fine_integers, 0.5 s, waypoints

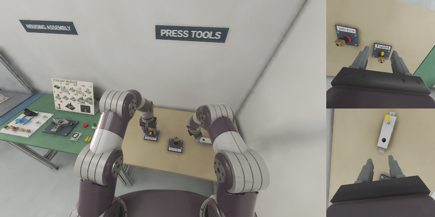R 521 -234 131, 29 -33 -90, -94 -28 -20, 42. L 497 91 201, 1 -1 -100, 17 98 0, 60. Base. Camera 26 0 868, 72 1 -70, 1 -100 0
52075,-23364,13099,23571,-18261,6746,4228,49692,9141,20112,2713,31213,-85,5999,0,0,0

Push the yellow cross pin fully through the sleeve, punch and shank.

52840,-36258,9395,21835,-12576,10037,4228,49672,9131,20122,2712,31200,-78,5999,-15,7,-3
